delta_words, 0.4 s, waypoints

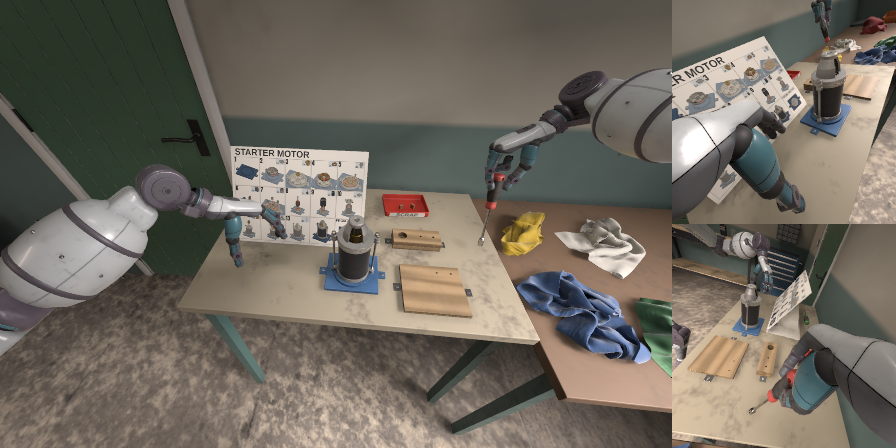R 452 390 574, -7 96 -27, -96 1 27, 9, tips 11 37 152, 25 78 155, 9 56 78. L -197 485 432, 23 95 -20, -65 0 -76, 111, tips 21 8 153, 34 -123 155, 9 -124 154. Base. Camera 610, 0 69 73, 100 0 0

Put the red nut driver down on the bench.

R right 11 down 47 away 47 tipaway 8 tipright 3 close 9t506509498i500492498m500500500 L right 0 open 1t500499500i500500500m500500500 B500500500
